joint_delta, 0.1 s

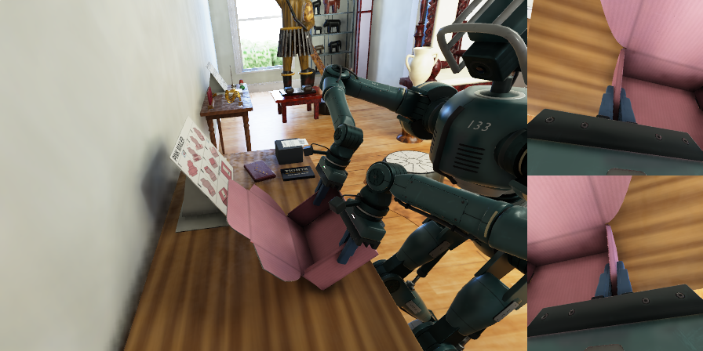R joints 113 27 -113 114 -102 71 -86, 466 -80 883, 41 -3 -91, -7 -100 0, 8. L joints 96 46 -96 116 -108 78 -112, 485 159 884, 40 -2 -92, -7 -100 0, 8. Torso joints 289. Base. Camera 702 646 1379, -10 -88 -47, -98 16 -8

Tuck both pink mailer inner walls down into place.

R502510471565381503592492 L483508482558381483584492 B500500500
